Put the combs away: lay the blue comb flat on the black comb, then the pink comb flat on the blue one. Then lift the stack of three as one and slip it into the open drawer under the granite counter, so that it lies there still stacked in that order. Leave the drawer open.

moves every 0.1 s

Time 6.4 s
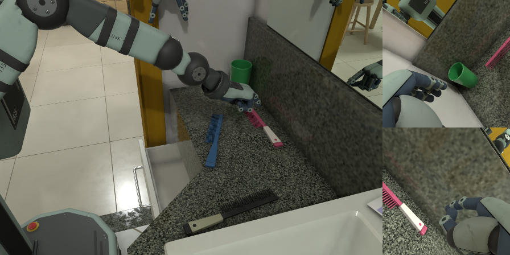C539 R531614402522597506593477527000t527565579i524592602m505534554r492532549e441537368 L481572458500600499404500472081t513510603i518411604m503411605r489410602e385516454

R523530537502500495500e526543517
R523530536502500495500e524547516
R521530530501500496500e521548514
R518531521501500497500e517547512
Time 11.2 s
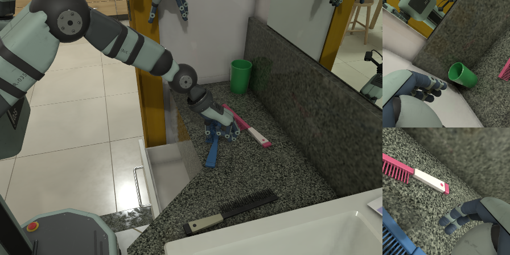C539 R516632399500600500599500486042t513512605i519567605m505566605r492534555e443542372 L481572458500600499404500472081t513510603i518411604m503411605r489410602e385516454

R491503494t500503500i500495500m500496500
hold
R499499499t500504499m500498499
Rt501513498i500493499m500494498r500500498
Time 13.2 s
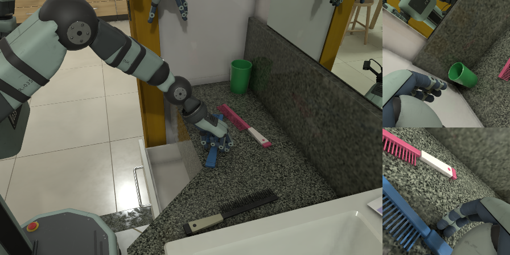C539 R514640398500600500598500481034t513516604i520562605m505563605r492534556e446545372 L481572458500600499404500472081t513510603i518411604m503411605r489410602e385516454

hold
hold
hold
hold
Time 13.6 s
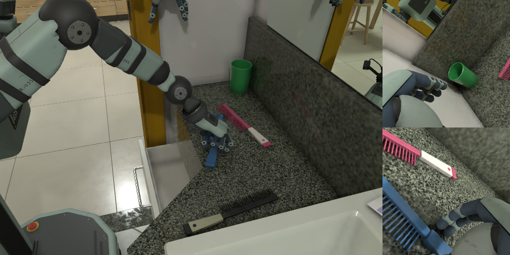C539 R514640398500600500598500481034t513516605i520562605m505563605r492534556e446545372 L481572458500600499404500472081t513510603i518411604m503411605r489410602e385516454

Rt500504499i500498500m500497500
Rt500506499i500496500m500495500
Rt500506500m500495500
Ri500496500m500495500
Rt500503500i500496500m500495500
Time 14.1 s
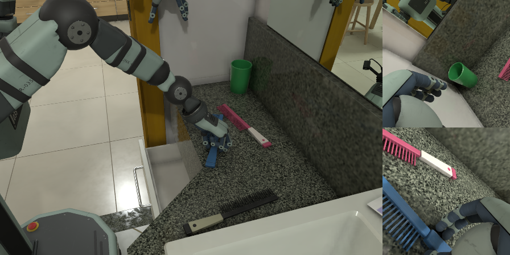C539 R514640398500600500598500481024t513521605i520558605m505557605r492534556e446545372 L481572458500600499404500472081t513510603i518411604m503411605r489410602e385516454

Rt500505500i500496500m500495500
Rt500505500i500496500m500495500
Rt500505500i500496500m500495500
Rt500501500i500496501m500499500
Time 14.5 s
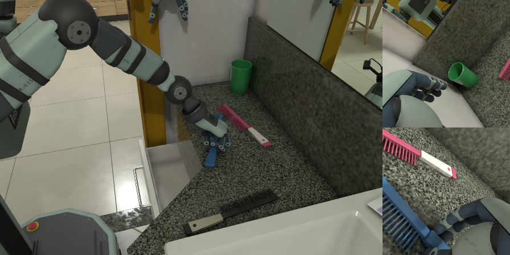C539 R514639398500600500598500481016t513524605i520553605m505552606r492534556e446545372 L481572458500600499404500472081t513510603i518411604m503411605r489410602e385516454

Ri500496500m500500499
hold
Rt500509498m500496499r500500499
Rt501515496i499496498m500493498r500500498
Rt502520493i499493497m500491497r500500497
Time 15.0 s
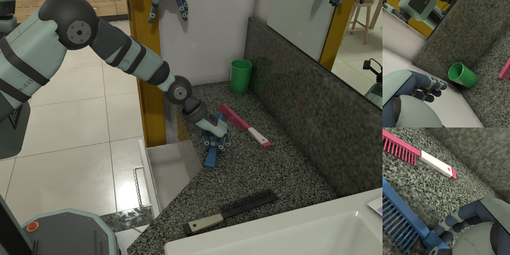C539 R514640398500600500598500481014t513525605i520551605m506552605r492534554e446545372 L481572458500600499404500472081t513510603i518411604m503411605r489410602e385516454

R499497499t502518494
R499488498r500500498
R499480493500503500500m499491496r500500498
R498480481500509500500r500500498
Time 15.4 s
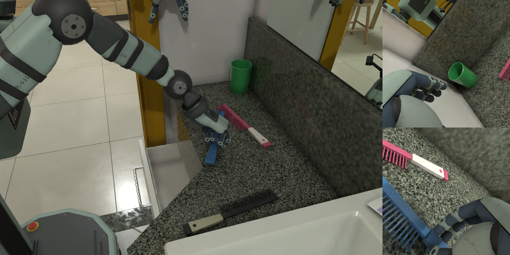C539 R514634396500600500598500478013t513526605i520551605m506552605r492534551e444542371 L481572458500600499404500472081t513510603i518411604m503411605r489410602e385516454

R498484470500514500500
R498489464500517500500r500500498
R499493462500519500500
R498495461500519500500
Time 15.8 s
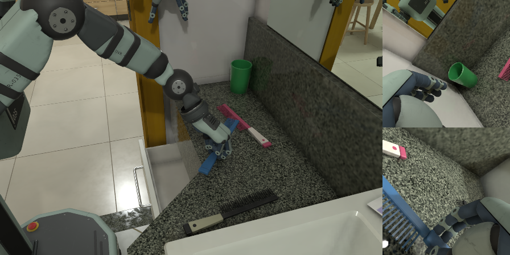C539 R514630381500600500589500454013t513526605i520551605m506552605r492534549e444538366 L481572458500600499404500472081t513510603i518411604m503411605r489410602e385516454

R498495461500519500500r500501498
R497495461500519500500
R498496462500519500500
R498498462500519500500
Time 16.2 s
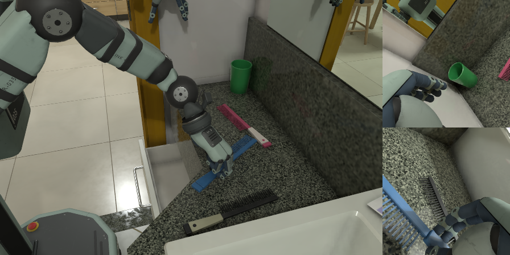C539 R513629364500600500572500430013t513526605i520551605m506552605r492535548e445537360 L481572458500600499404500472081t513510603i518411604m503411605r489410602e385516454

R498499462500519500500t501517495m499491496r500501499
R498499461499519500500
R497500462499518500500
R497503465500517500500
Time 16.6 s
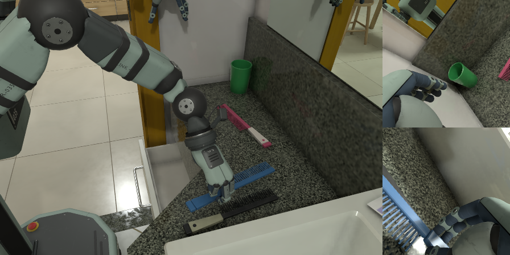C539 R512629347500600500550500413013t513526605i520551605m505551605r492536547e447538355 L481572458500600499404500472081t513510603i518411604m503411605r489410602e385516454

R498507472500514500500
R499513483500508500500
R499514493500503500500
R499508498
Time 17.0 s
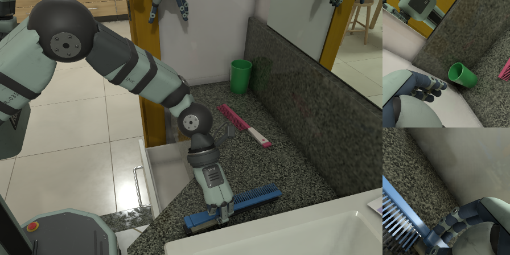C539 R512634341500600500540500408013t513526605i520551605m505551605r492536547e451541352 L481572458500600499404500472081t513510603i518411604m503411605r489410602e385516454

hold
R498499500
hold
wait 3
R499500501
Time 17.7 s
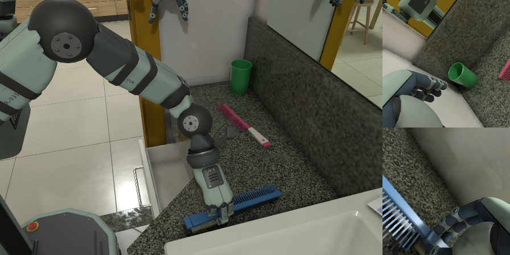C539 R512634341500600500540500408013t513526605i520551605m505551605r492536547e451542352 L481572458500600499404500472081t513510603i518411604m503411605r489410602e385516454

hold
hold
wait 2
R499501499501500500500
R499504498
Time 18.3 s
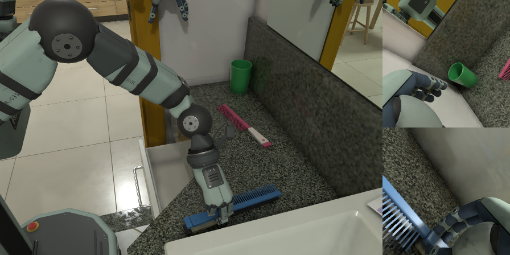C539 R512635341500600500540501408013t513526605i520551605m505551605r492536547e451542352 L481572458500600499404500472081t513510603i518411604m503411605r489410602e385516454

R499505498501500500500
R499504499
R499504500
R499505500
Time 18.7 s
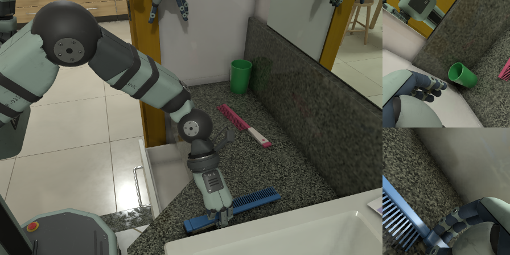C539 R512637341499600501540501408013t513526605i520551605m505551605r492536547e452543352 L481572458500600499404500472081t513510603i518411604m503411605r489410602e385516454

R499504500
R499499500
hold
hold
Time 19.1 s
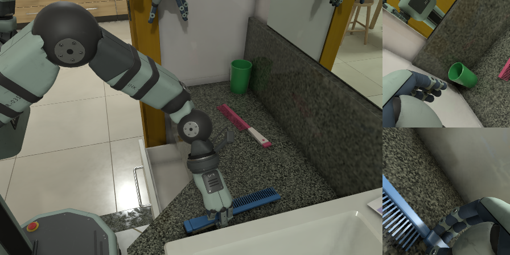C539 R512637341500600501540501408013t513526605i520551605m505551605r492536547e453543352 L481572458500600499404500472081t513510603i518411604m503411605r489410602e385516454

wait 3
Rt500512496i499495498m500493497
Rt500504499i500499499m500498499
Rt500499500i500501500m500501500
hold
Ri500501500m500501500
Rt500499500i500501500m500501500
Rt500497500i500503500m500503500
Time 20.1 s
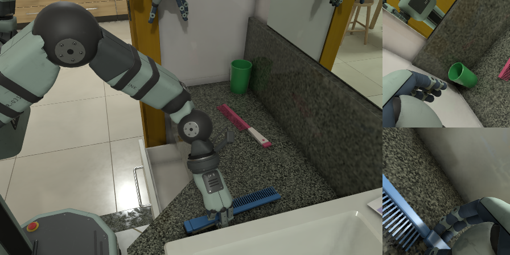C539 R512637341500600501540501408017t513523605i520553605m505553605r492536547e453543352 L481572458500600499404500472081t513510603i518411604m503411605r489410602e385516454

Rt500493499i500507500m500507500r500499503
Rr500498505
Rt500497499r500498505
Rt500499500m500502500r500499505
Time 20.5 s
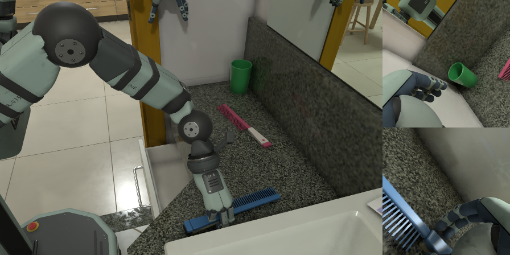C539 R512637341500600501540501408030t513517604i520560605m505560605r492534551e453543352 L481572458500600499404500472081t513510603i518411604m503411605r489410602e385516454

Rr500500504
R499497500t500498500i500503500m500502500
R499489501500499500500m500502500
R500482504500497500500t500499500
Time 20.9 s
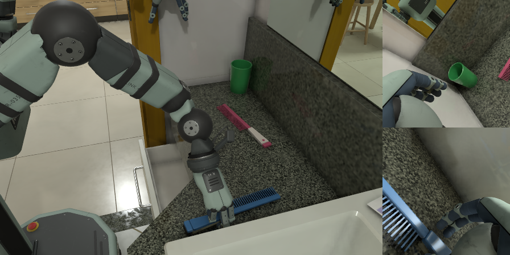C539 R512636341499600501541501409033t513516604i520562605m505562605r492534555e452542352 L481572458500600499404500472081t513510603i518411604m503411605r489410602e385516454

R504483513500492500500
R508489522500487500500
R511494527500483500500
R512496529500481500500
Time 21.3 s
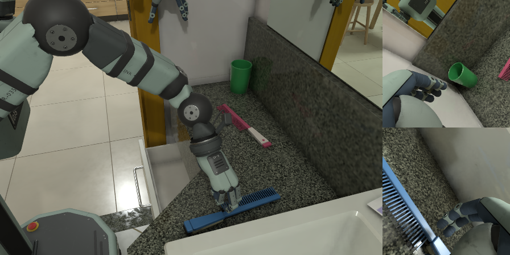C539 R516631349499600501556501417034t513516604i520563605m505562605r492534555e449540354 L481572458500600499404500472081t513510603i518411604m503411605r489410602e385516454

R511497529500481499500
R511497529500482499500
R511497529500482499500
R511498528500481500500
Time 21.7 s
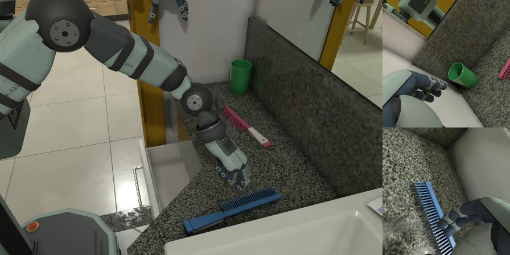C539 R521629362499600501577501436034t513516604i520563605m505562605r492534555e448540358 L481572458500600499404500472081t513510603i518411604m503411605r489410602e385516454

R511498529500481500500
R511497529500482499500
R511497529500482499500
R511498528500481500500
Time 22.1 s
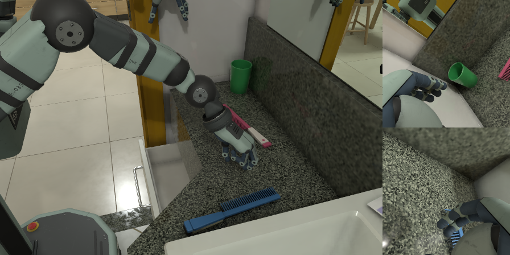C539 R526629375500600500592500460034t513516604i520563605m505562605r492534555e448542361 L481572458500600499404500472081t513510603i518411604m503411605r489410602e385516454

R511499528500481500500
R511499528500482499500
R511499529500482499500
R511500529501482500500
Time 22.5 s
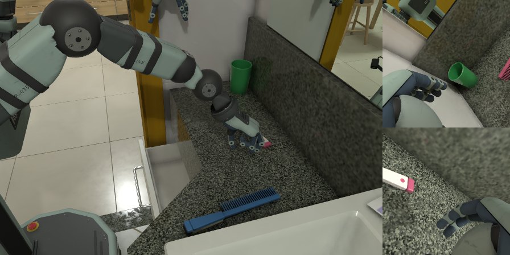C539 R531629387500600499599500487034t513516604i520563605m505562605r492534555e450545364 L481572458500600499404500472081t513510603i518411604m503411605r489410602e385516454

R512500528501481500500
R512500528500481500500
R511500528500482499500
R511500528501482499500
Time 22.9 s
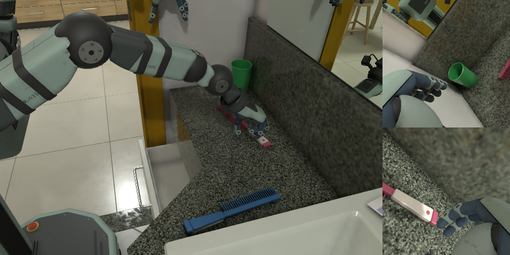C539 R537629400500600499599500515034t513516604i520563605m505562605r492534555e453552366 L481572458500600499404500472081t513510603i518411604m503411605r489410602e385516454

R511500528501482500500
R511501527500482500500
R510503526500483500500
R509507522501485500500
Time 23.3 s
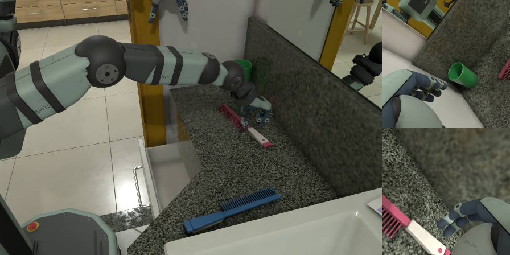C539 R542630413499600499591501541034t513516604i520563605m505562605r492534555e457564368 L481572458500600499404500472081t513510603i518411604m503411605r489410602e385516454

R505512513501491499500
R501514505500496499500
R499508501
R498503500
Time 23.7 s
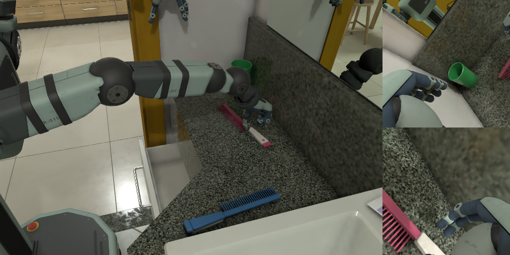C539 R544635417500600499587500549034t513516604i520563605m505562605r492534555e459573370 L481572458500600499404500472081t513510603i518411604m503411605r489410602e384516454

R498499499501500500500
hold
hold
hold
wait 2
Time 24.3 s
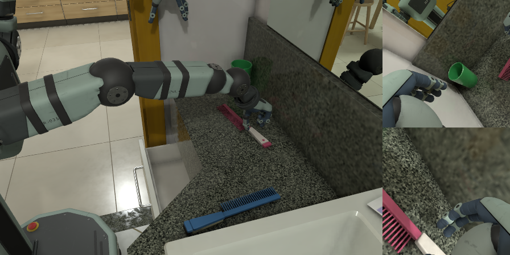C539 R544635417500600500587500549034t513516604i520563605m505562605r492534555e459573369 L481572458500600499404500472081t513510603i518411604m503411605r489410602e385516454

R498499498
hold
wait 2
R498500500
R498501500
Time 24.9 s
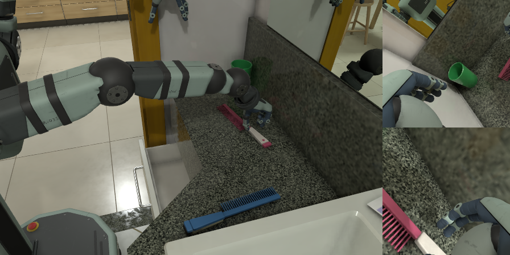C539 R544635416500600500587500549034t513516604i520563605m505562605r492534555e459573369 L481572458500600499404500472081t513510603i518411604m503411605r489410602e385516454

R498503500
R498503501
R498504501
R498504499
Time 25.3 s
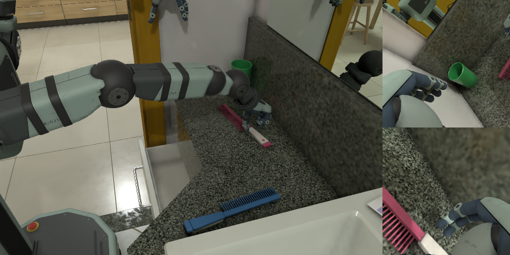C539 R544637417500600500587500549034t513516604i520563605m505562605r492534555e459574370 L481572458500600499404500472081t513510603i518411604m503411605r489410602e385516454

R498504499
R498504499
R498504499
R498504499
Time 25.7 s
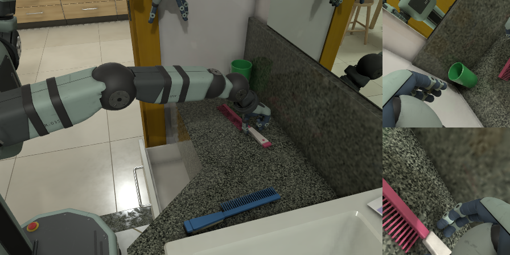C539 R543639417500600500587500549034t513516604i520563605m505562605r492534555e460576370 L481572458500600499404500472081t513510603i518411604m503411605r489410602e385516454

R498504499
R498504499
R498499499
hold
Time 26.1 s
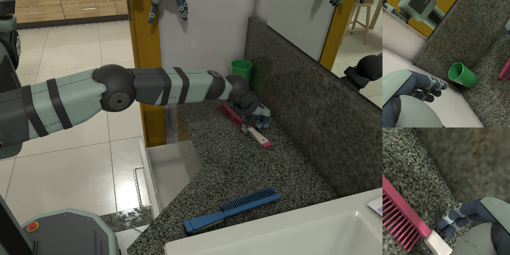C539 R543640417500600500587500549034t513516604i520563605m505562605r492534555e460576370 L481572458500600499404500472081t513510603i518411604m503411605r489410602e385516454

hold
hold
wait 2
Rt500502500i500498500m500498500
Rt500505500i500496500m500495500
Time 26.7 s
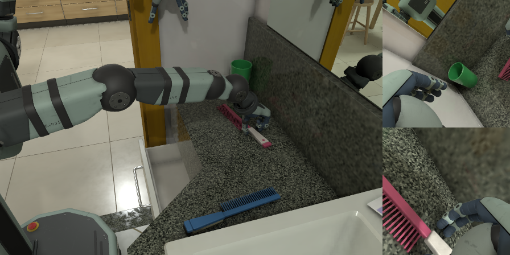C539 R544640417500600500587500549034t513516604i520563605m505562605r492534555e460576370 L481572458500600499404500472081t513510603i518411604m503411605r489410602e385516454

hold
Rt500504500i500496500m500495500
Rt500504500i500496500m500495500
Rt500504500i500496500m500495500
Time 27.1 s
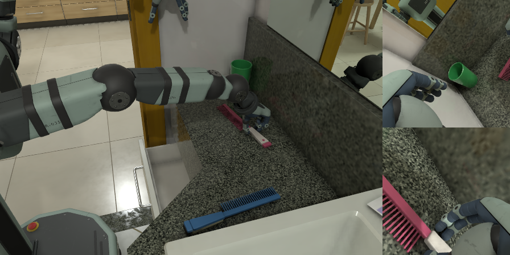C539 R544640417500600500587500549023t513521604i520557605m505556605r492534555e460576370 L481572458500600499404500472081t513510603i518411604m503411605r489410602e385516454

Rt500504500i500496500m500495500
Rt500504500i500496500m500495500
Rt500504500i500496500m500497500
Rt500499500i500496500m500500499
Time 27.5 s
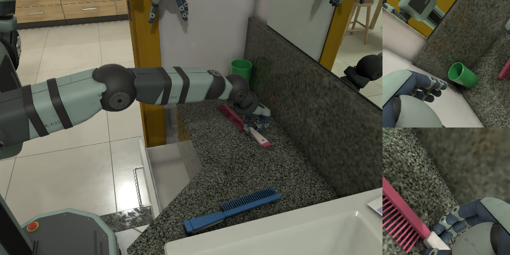C539 R544640417500600500587500549016t513524605i520552605m505552606r492534555e460576370 L481572458500600499404500472081t513510603i518411604m503411605r489410602e385516454

Ri500496500m500501499
Rt500504499i499500500m500498499
Rt500511498i499498499m500495499r500500499
Rt501517495i499496498m500492497r500500497
R498497499t501518495i499493498m499491497
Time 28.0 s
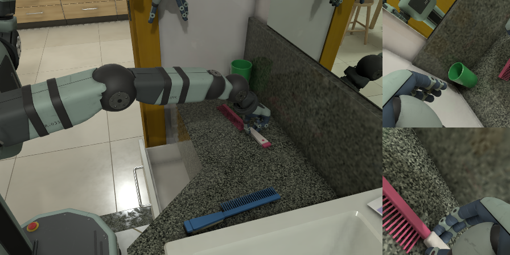C539 R543640417500600500587500549014t513525605i520551605m506551605r492534554e460576370 L481572458500600499404500472081t513510603i518411604m503411605r489410602e385516454

R498489498t501516495
R497482495500503500500r500500498
R493480488500508500500m500491496r500500498
R490484480500513500500r500500498
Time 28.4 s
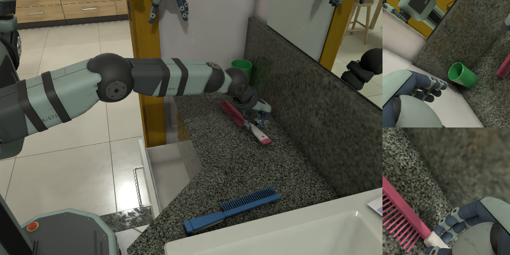C539 R543634415500600500590500544013t513526605i520551605m505551606r492534551e458568369 L481572458500600499404500472081t513510603i518411604m503411605r489410602e384516454

R488489474500516499500
R487495472500517500500r500501498
R488496472500518500500
R488496472500518500500
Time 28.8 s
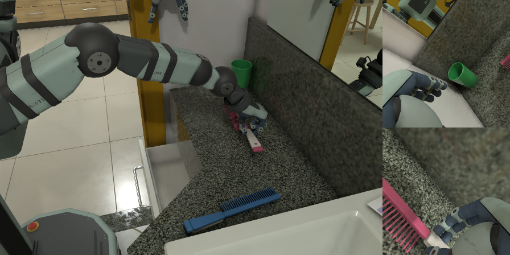C539 R538631403500600500598500520013t513526605i520551605m506551605r492535549e454555367 L481572458500600499404500472081t513510603i518411604m503411605r489410602e385516454

R487496472500518500500r500501498
R487496472499518500500
R488496473499518500500
R488496473500518501500
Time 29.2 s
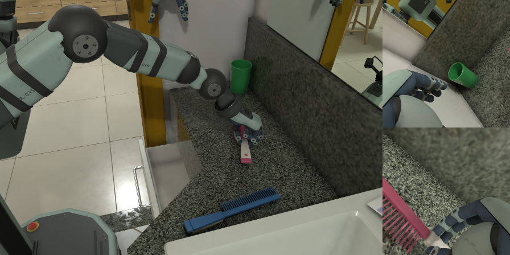C539 R533630391501600500600499493013t513526605i520551605m506551605r492536547e451547365 L481572458500600499404500472081t513510603i518411604m503411605r489410602e385516454

R488496472500518501500
R488496472500517500500
R488497473500517500500
R488497473500518500500
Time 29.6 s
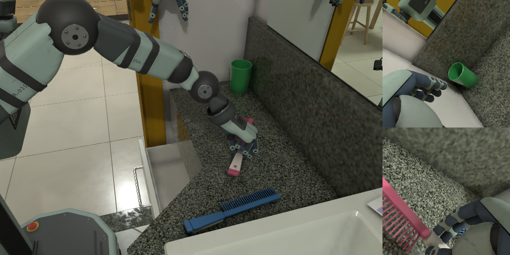C539 R528628379500600500594500467013t513526605i520551605m506551605r492536547e449543362 L481572458500600499404500472081t513510603i518411604m503411605r489410602e385516454

R488497472499518500500
R488498472499518500500
R488498472500518500500
R488498472500518500500
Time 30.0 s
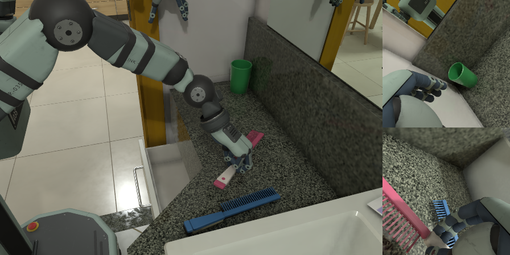C539 R523628367501600500582499443013t513526605i520551605m506551605r492536547e448541360 L481572458500600499404500472081t513510603i518411604m503411605r489410602e385516454

R488498472500518501500
R488498473500518501500
R488497473500518500500
R488498472500518500500
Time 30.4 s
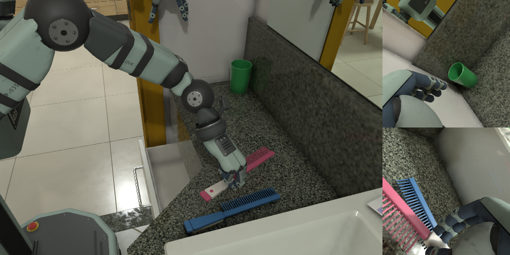C539 R519627356500600500563500423013t513526605i520551605m506551605r492536547e448539357 L481572458500600499404500472081t513510603i518411604m503411605r489410602e385516454

R488498472500518500500
R488499473499517500500
R489501475499516500500
R490505480500513500500
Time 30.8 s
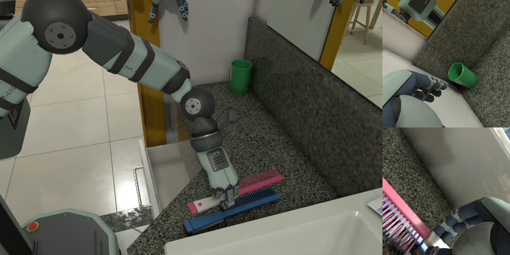C539 R514627344500600499541499409013t513526605i520551605m506551605r492536547e449539354 L481572458500600499404500472081t513510603i518411604m503411605r489410602e385516454

R494511488500508500500
R497514494
R498509498500501500500m499490495r500501500
hold
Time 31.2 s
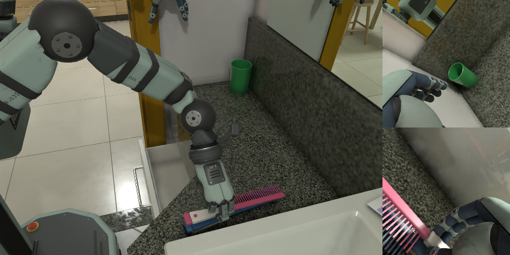C539 R513632340500600500534500406013t513526605i520551605m506551605r492536547e451542353 L481572458500600499404500472081t513510603i518411604m503411605r489410602e385516454

hold
hold
hold
hold
R500500500
